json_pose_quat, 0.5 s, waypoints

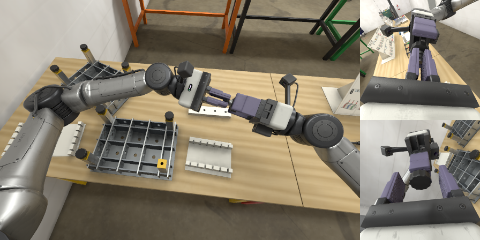R 479 -15 392, 1 100 0, 50 0 -87, 66. L 480 17 391, -1 -100 0, -87 1 -50, 8. Base. Head 23 60. Camera 221 26 705, 46 19 -87, 39 -92 0
{"right": {"position": [0.479, -0.015, 0.392], "rotation": [0.684, -0.682, -0.181, -0.185], "gripper": 0.066}, "left": {"position": [0.480, 0.017, 0.391], "rotation": [0.354, 0.352, -0.615, 0.611], "gripper": 0.008}, "base": [0.000, 0.000, 0.000], "head": [0.401, 1.051]}

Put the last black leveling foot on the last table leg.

{"right": {"gripper": 0.026}, "left": {"gripper": 0.000}}
